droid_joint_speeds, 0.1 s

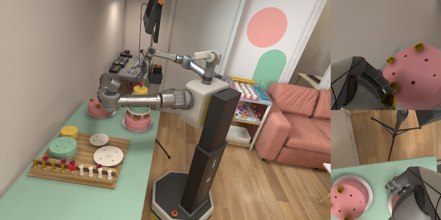R joints 88 36 -67 64 -71 75 -42, 703 72 340, 7 91 -41, -3 -41 -91, 104, tips 9 -10 133, 25 112 135, 6 113 135, -11 113 131. L joints 57 74 -56 96 -124 62 -126, 676 376 161, 4 1 -100, -97 -23 -4, 22, tips 16 -32 134, 26 -70 135, 6 -71 135, -11 -47 60. Torso joints 731. Base. Camera -629 1175 1027, 56 -66 -50, -70 -70 15

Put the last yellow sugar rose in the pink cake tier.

[0.00, 0.00, 0.00, 0.01, 0.00, 0.00, 0.00, 0.00, 0.000, 0.000, 0.000, 0.000, 0.000, 0.000, 0.000, 0.000, 0.000, 0.000, 0.000, 0.000, 0.25, -0.45, -0.08, -0.23, -0.07, 0.00, -0.32, 0.93, 0.000, 0.000, 0.000, 0.000, 0.000, 0.000, 0.000, 0.000, 0.000, 0.000, 0.000, 0.000, 0.000, 0.000, 0.000, 0.00]
